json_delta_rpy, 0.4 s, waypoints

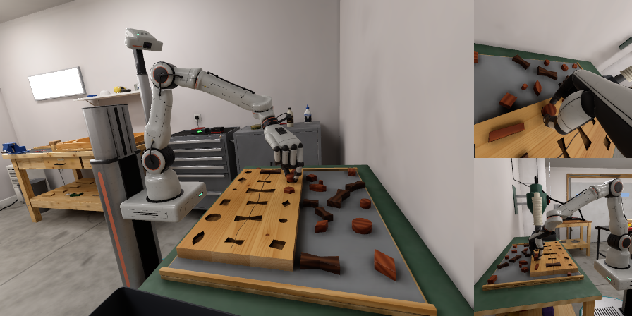R 643 -12 70, 4 -3 -100, 64 -76 5, 16, tips 21 40 176, 22 92 178, 9 64 89, -15 61 79, -31 59 72. Base. Camera 727 -876 369, -31 92 -25, 95 29 -10

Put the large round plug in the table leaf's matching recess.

{"arm": {"position": {"x": 0.8, "y": 0.4, "z": -2.4}, "rotation": {"roll": 0.0, "pitch": 0.1, "yaw": 0.0}, "grip": 0.01, "thumb": {"thumb_x": 2.0, "thumb_y": 12.0, "thumb_z": -3.0}, "index": {"index_x": 1.0, "index_y": -12.2, "index_z": -2.9}, "middle": {"middle_x": -0.1, "middle_y": -0.5, "middle_z": 0.3}, "ring": {"ring_x": 0.1, "ring_y": -0.2, "ring_z": -0.3}, "little": {"little_x": 1.2, "little_y": -0.9, "little_z": 0.5}}}
